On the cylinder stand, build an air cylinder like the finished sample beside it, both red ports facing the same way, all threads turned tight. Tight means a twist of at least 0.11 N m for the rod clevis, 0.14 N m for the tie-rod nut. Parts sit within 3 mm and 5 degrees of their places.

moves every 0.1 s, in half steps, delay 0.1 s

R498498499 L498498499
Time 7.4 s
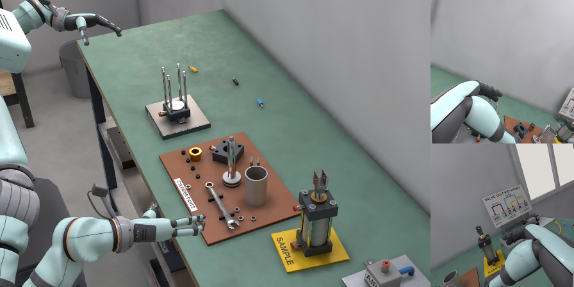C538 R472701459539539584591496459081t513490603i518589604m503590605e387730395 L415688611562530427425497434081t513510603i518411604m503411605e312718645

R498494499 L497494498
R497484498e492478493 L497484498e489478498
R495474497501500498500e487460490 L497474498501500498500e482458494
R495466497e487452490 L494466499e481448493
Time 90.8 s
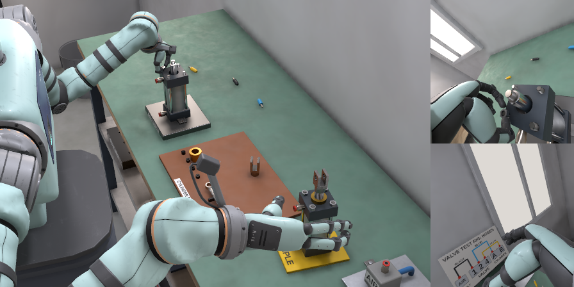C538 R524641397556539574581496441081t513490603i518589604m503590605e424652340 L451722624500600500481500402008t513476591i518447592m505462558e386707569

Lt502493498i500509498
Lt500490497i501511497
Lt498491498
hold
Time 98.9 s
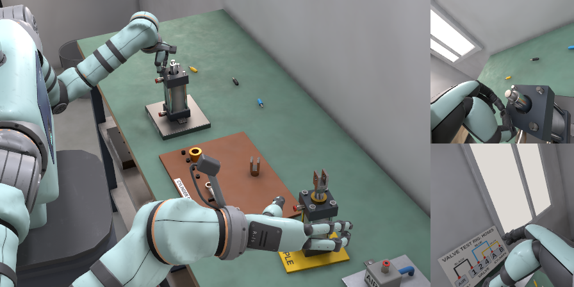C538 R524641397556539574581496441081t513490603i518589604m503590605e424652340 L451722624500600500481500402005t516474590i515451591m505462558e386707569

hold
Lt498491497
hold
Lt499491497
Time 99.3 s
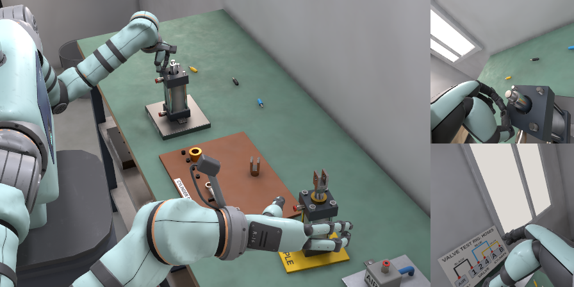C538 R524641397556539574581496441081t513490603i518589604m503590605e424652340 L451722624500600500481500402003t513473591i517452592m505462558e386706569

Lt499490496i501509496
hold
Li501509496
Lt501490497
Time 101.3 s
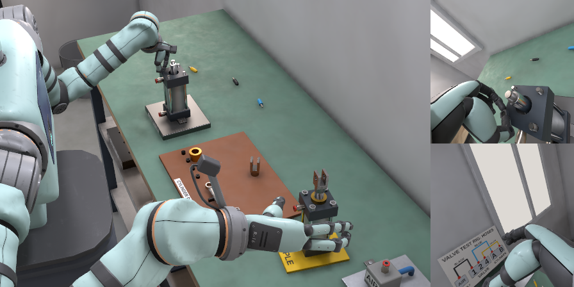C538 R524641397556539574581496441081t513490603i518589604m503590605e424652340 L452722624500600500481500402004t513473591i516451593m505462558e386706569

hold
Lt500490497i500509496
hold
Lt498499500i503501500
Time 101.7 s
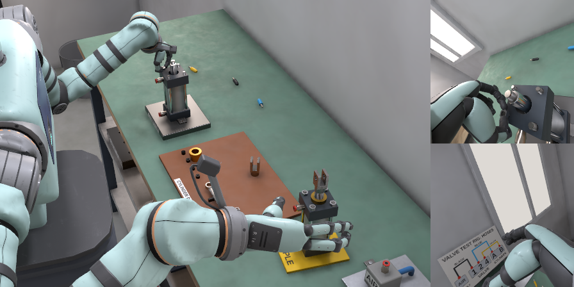C538 R524641397556539574581496441081t513490603i518589604m503590605e424652340 L451722624500600500481500402001t509471591i521453592m505462558e386707569

Lt497502500i503498500
Lt497503500i503496500
Lt500503499i500496499
Lt505503499i496496499
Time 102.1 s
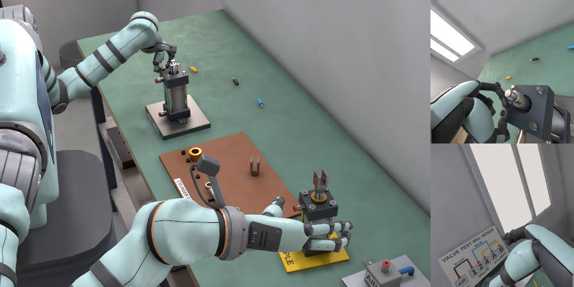C538 R524641397556539574581496441081t513490603i518589604m503590605e424652340 L451722624500600500481500402004t506473591i524451592m505462558e386707569

Lt509503500i492496500
Lt509502500i492498500
Lt506499500i495501500
Lt502495499i498507499
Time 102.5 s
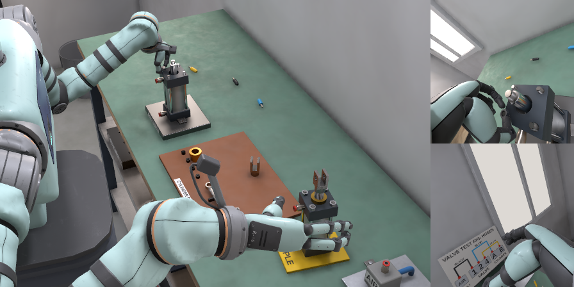C538 R524641397556539574581496441081t513490603i518589604m503590605e424652340 L451722624500600500481500402009t514476591i517447592m505462558e386707569

Lt501490497i501510497
Lt499491497i502510496
Li502509496
Lt498491497
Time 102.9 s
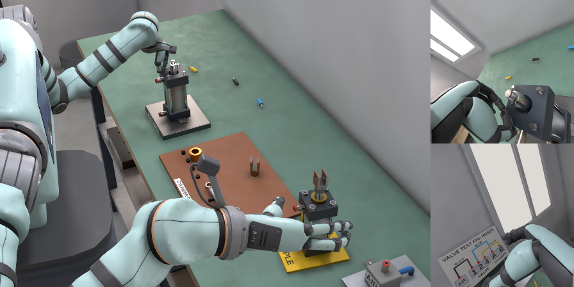C538 R524641397556539574581496441081t513490603i518589604m503590605e424652340 L451722624500600500481500402005t516474591i516451592m505462558e386707569

hold
Lt498491497i501509496
Lt499490496
Lt499490496i501509496
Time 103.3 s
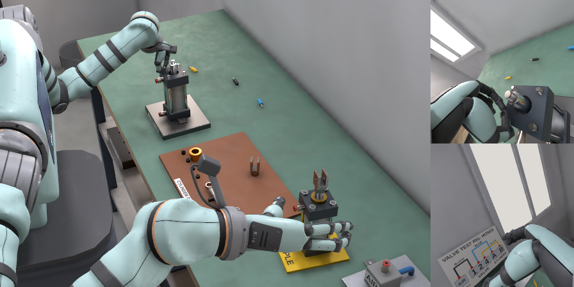C538 R524641397556539574581496441081t513490603i518589604m503590605e424652340 L452722624500600500481500402003t513473591i517452592m505462558e386707569

Lt500490496i501509496
hold
Lt502492498i500507497
Lt500495499i500504498
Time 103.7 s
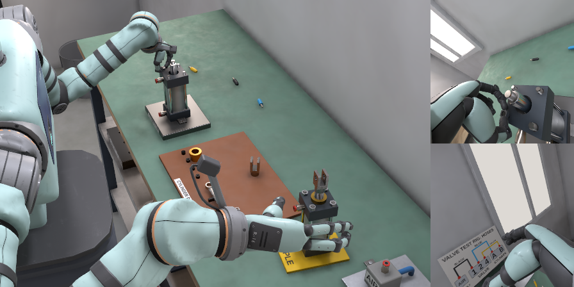C538 R524641397556539574581496441081t513490603i518589604m503590605e424652340 L451722624500600500481500402001t510472591i521453592m505462558e386707569

Lt497500499i502499499
Lt495502499i503497499
Lt498503500i502496500
Lt503503500i498495500
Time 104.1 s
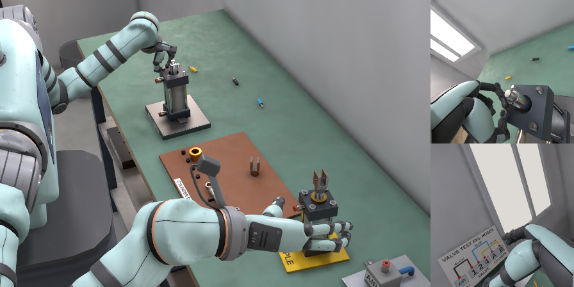C538 R524641397556539574581496441081t513490603i518589604m503590605e424652340 L451722624500600500481500402002t507472591i523453592m505462558e386707569

Lt507503500i494496500
Lt508502500i492497500
Lt499500500i501500500
Lt501500500i499498500m500501503
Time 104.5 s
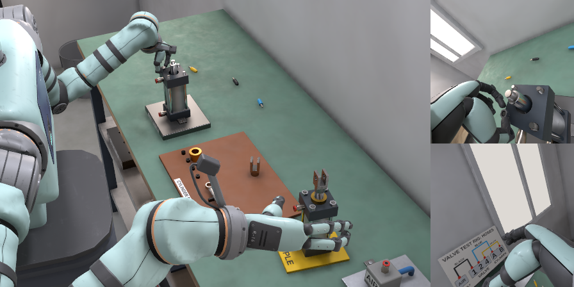C538 R524641397556539574581496441081t513490603i518589604m503590605e424652340 L451722624500600500481500402008t512475591i519448592m505462558e386707569

Lt502500500i498498500m500501504
Lm500501504
Li497499500
L498500499500498500500
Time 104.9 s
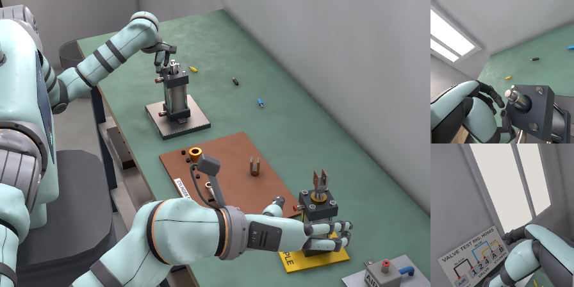C538 R524641397556539574581496441081t513490603i518589604m503590605e424652340 L451722624500600500481500402009t514476591i516446592m505464562e386707569

Li498500500
L500498500
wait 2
Lt500499500i500502500
Lt500495500i501505500
Li501505500
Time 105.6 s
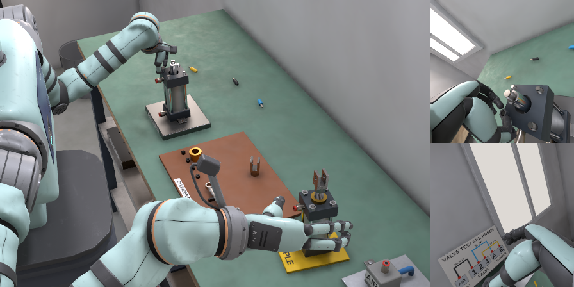C538 R524641397556539574581496441081t513490603i518589604m503590605e424652340 L451722624500600500482500402008t515476591i515446592m505464562e386707569

Lt500501500i501505500
Lt500502499i500502500
Lt500499498i500503498
Lt500496497i500504497m500500498
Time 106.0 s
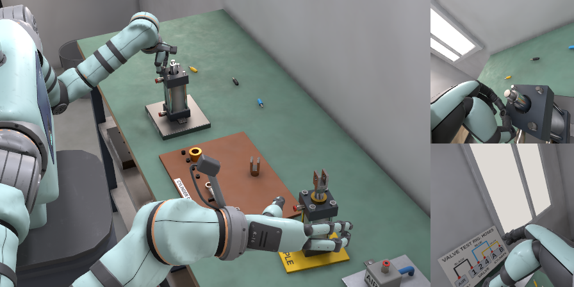C538 R524641397556539574581496441081t513490603i518589604m503590605e424652340 L451722624500600500482500402006t514475591i515450592m505464562e386707569

Lt500497499i500502498m500500497
Li500503499
Lm500500497
Lm500500497
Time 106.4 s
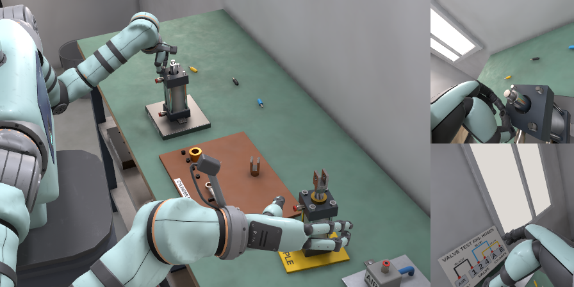C538 R524641397556539574581496441081t513490603i518589604m503590605e424652340 L451723624500600500482500402005t514474590i515450592m505464560e386707569

Lt501497499
Li501503498m500500498
Lt501496499i501504498m500499498
Lt500496499
hold
Lm500500499
Li501505498
Lt500496498
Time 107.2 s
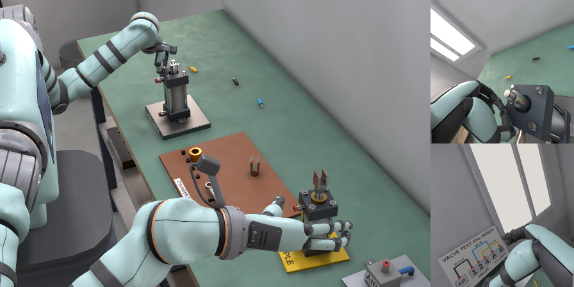C538 R524641397556539574581496441081t513490603i518589604m503590605e424652340 L451723624500600500482500402004t515474590i516451592m506463555e386707569

Lm500500499
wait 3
Lt501495498m500500501
Lt500501500i500497500m500500502
Lt500503500i500495500
Lt501503500m500500502
Li499498500m500500502
Lt502501500i499499500m500500502
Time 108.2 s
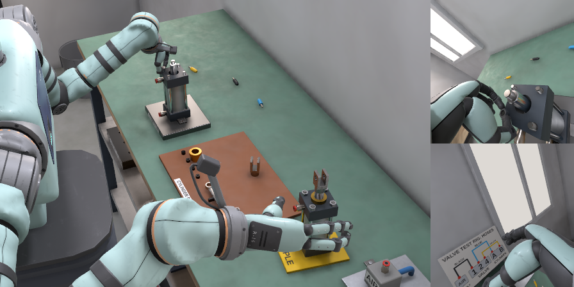C538 R524641397556539574581496441081t513490603i518589604m503590605e424652340 L451722624500600500482500402007t515475590i516448592m506463556e386707569

Lm500500502
Lt501498500i500503500
Lt500494498i501507498
Lt500490497i502511497m500500501
Lt498491498i501510497
